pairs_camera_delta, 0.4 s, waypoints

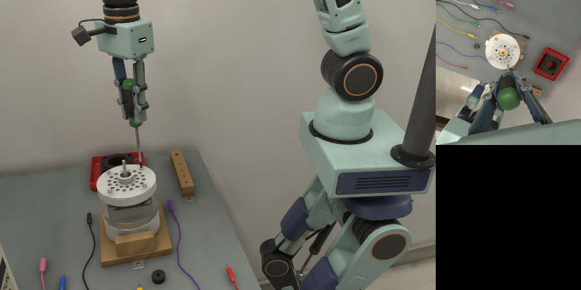R -172 -70 802, 1 87 50, -79 -30 53, 26. Base. Camera 642, 0 -86 -51

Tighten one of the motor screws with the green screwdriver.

position x=+0 y=+5 z=+2 rotation rx=-0.1 ry=-11.2 rz=-6.0 grip=-26 | base forward=+0 left=+0 turn_left=+0.0
